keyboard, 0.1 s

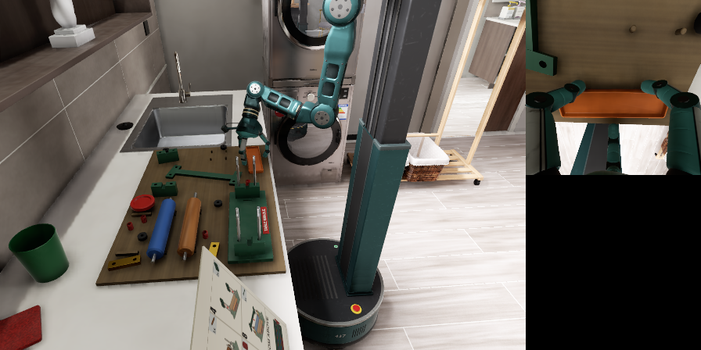R -60 633 1085, 0 100 0, 40 0 92, 94, tips 0 -55 152, 48 27 153, -48 28 153. Base. Camera 672, -1 56 83, 100 2 0

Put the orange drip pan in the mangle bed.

> f1
